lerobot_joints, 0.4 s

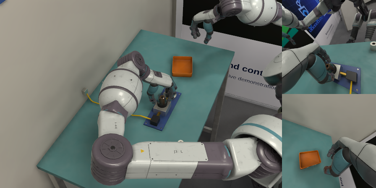R joints 117 49 -56 123 64 -102 62, 689 -164 184, 0 0 -100, 100 0 0, 41, tips 22 28 153, 30 88 155, 6 89 154. L joints -31 122 70 112 136 -70 -72, 600 179 85, 1 -1 -100, 43 90 0, 47, tips 22 -24 153, 30 -91 154, 5 -91 155. Torso joints 280. Camera -91 822 1133, 54 -42 -73, -65 -75 -5
{"right_j1.pos": 117.5, "right_j2.pos": 49.3, "right_j3.pos": -55.9, "right_j4.pos": 122.9, "right_j5.pos": 64.3, "right_j6.pos": -101.9, "right_j7.pos": 62.1, "right_grip.pos": 34, "right_thumb_x.pos": 21.6, "right_thumb_y.pos": 27.6, "right_thumb_z.pos": 153.2, "right_index_x.pos": 29.6, "right_index_y.pos": 88.3, "right_index_z.pos": 154.5, "right_middle_x.pos": 6.0, "right_middle_y.pos": 88.9, "right_middle_z.pos": 154.5, "left_j1.pos": -31.1, "left_j2.pos": 122.0, "left_j3.pos": 70.3, "left_j4.pos": 111.9, "left_j5.pos": 135.7, "left_j6.pos": -70.2, "left_j7.pos": -71.7, "left_grip.pos": 39, "left_thumb_x.pos": 21.7, "left_thumb_y.pos": -24.1, "left_thumb_z.pos": 152.8, "left_index_x.pos": 30.1, "left_index_y.pos": -90.8, "left_index_z.pos": 154.3, "left_middle_x.pos": 5.4, "left_middle_y.pos": -91.5, "left_middle_z.pos": 154.6, "t1.pos": 280.2}

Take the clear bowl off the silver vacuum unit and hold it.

{"right_j1.pos": 117.5, "right_j2.pos": 49.3, "right_j3.pos": -55.9, "right_j4.pos": 122.9, "right_j5.pos": 64.4, "right_j6.pos": -101.9, "right_j7.pos": 62.1, "right_grip.pos": 34, "right_thumb_x.pos": 21.6, "right_thumb_y.pos": 27.3, "right_thumb_z.pos": 153.9, "right_index_x.pos": 29.6, "right_index_y.pos": 88.4, "right_index_z.pos": 154.5, "right_middle_x.pos": 6.0, "right_middle_y.pos": 88.8, "right_middle_z.pos": 154.5, "left_j1.pos": -35.4, "left_j2.pos": 134.0, "left_j3.pos": 74.1, "left_j4.pos": 103.8, "left_j5.pos": 136.6, "left_j6.pos": -97.1, "left_j7.pos": -108.9, "left_grip.pos": 40, "left_thumb_x.pos": 21.7, "left_thumb_y.pos": -24.2, "left_thumb_z.pos": 152.8, "left_index_x.pos": 30.1, "left_index_y.pos": -91.3, "left_index_z.pos": 154.5, "left_middle_x.pos": 5.4, "left_middle_y.pos": -90.7, "left_middle_z.pos": 154.5, "t1.pos": 280.1}
